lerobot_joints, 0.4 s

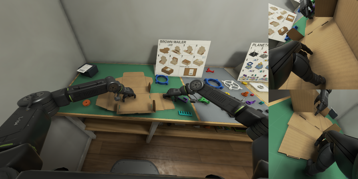R joints 55 56 -68 85 112 -55 -64, 523 -230 1, 4 13 -99, 26 96 14, 26, tips 12 12 91, 13 66 92, 5 37 63, -8 34 56, -18 33 50. L joints 68 39 -84 98 76 -48 -7, 510 50 13, 1 0 -100, -42 91 0, 49, tips 12 3 104, 12 -81 105, 5 -37 62, -9 -33 56, -18 -32 50. Torso joints 656. Base. Head 2 47. Camera 127 2 527, 68 2 -73, 4 -100 0
{"right_j1.pos": 55.3, "right_j2.pos": 56.1, "right_j3.pos": -67.7, "right_j4.pos": 84.6, "right_j5.pos": 111.9, "right_j6.pos": -55.0, "right_j7.pos": -64.4, "right_grip.pos": 33, "right_thumb_x.pos": 12.3, "right_thumb_y.pos": 12.1, "right_thumb_z.pos": 90.7, "right_index_x.pos": 13.3, "right_index_y.pos": 65.6, "right_index_z.pos": 91.6, "right_middle_x.pos": 4.8, "right_middle_y.pos": 36.7, "right_middle_z.pos": 62.7, "right_ring_x.pos": -8.1, "right_ring_y.pos": 34.0, "right_ring_z.pos": 55.8, "right_little_x.pos": -17.6, "right_little_y.pos": 32.6, "right_little_z.pos": 50.1, "left_j1.pos": 68.3, "left_j2.pos": 38.6, "left_j3.pos": -84.3, "left_j4.pos": 98.3, "left_j5.pos": 76.2, "left_j6.pos": -47.6, "left_j7.pos": -7.2, "left_grip.pos": 61, "left_thumb_x.pos": 12.4, "left_thumb_y.pos": 3.1, "left_thumb_z.pos": 103.7, "left_index_x.pos": 12.1, "left_index_y.pos": -80.5, "left_index_z.pos": 104.5, "left_middle_x.pos": 5.2, "left_middle_y.pos": -36.7, "left_middle_z.pos": 62.4, "left_ring_x.pos": -8.5, "left_ring_y.pos": -33.5, "left_ring_z.pos": 55.8, "left_little_x.pos": -18.3, "left_little_y.pos": -32.3, "left_little_z.pos": 49.8, "t1.pos": 656.5, "forward.pos": 0.0, "left.pos": 0.0, "turn_left.pos": 0.0, "pan.pos": 2.1, "tilt.pos": 47.1}

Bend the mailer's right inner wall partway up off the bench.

{"right_j1.pos": 48.5, "right_j2.pos": 56.3, "right_j3.pos": -60.0, "right_j4.pos": 81.7, "right_j5.pos": 125.4, "right_j6.pos": -54.7, "right_j7.pos": -76.9, "right_grip.pos": 31, "right_thumb_x.pos": 13.3, "right_thumb_y.pos": 13.3, "right_thumb_z.pos": 90.9, "right_index_x.pos": 13.1, "right_index_y.pos": 65.0, "right_index_z.pos": 91.6, "right_middle_x.pos": 4.8, "right_middle_y.pos": 36.7, "right_middle_z.pos": 62.8, "right_ring_x.pos": -8.1, "right_ring_y.pos": 34.1, "right_ring_z.pos": 56.0, "right_little_x.pos": -17.9, "right_little_y.pos": 32.6, "right_little_z.pos": 50.8, "left_j1.pos": 67.0, "left_j2.pos": 38.1, "left_j3.pos": -84.9, "left_j4.pos": 96.8, "left_j5.pos": 76.3, "left_j6.pos": -46.4, "left_j7.pos": -8.7, "left_grip.pos": 42, "left_thumb_x.pos": 11.8, "left_thumb_y.pos": -9.0, "left_thumb_z.pos": 104.7, "left_index_x.pos": 15.2, "left_index_y.pos": -77.6, "left_index_z.pos": 105.3, "left_middle_x.pos": 4.4, "left_middle_y.pos": -36.6, "left_middle_z.pos": 62.4, "left_ring_x.pos": -8.6, "left_ring_y.pos": -33.0, "left_ring_z.pos": 55.4, "left_little_x.pos": -18.1, "left_little_y.pos": -32.3, "left_little_z.pos": 49.8, "t1.pos": 655.0, "forward.pos": 0.0, "left.pos": 0.0, "turn_left.pos": 0.0, "pan.pos": 2.0, "tilt.pos": 47.1}
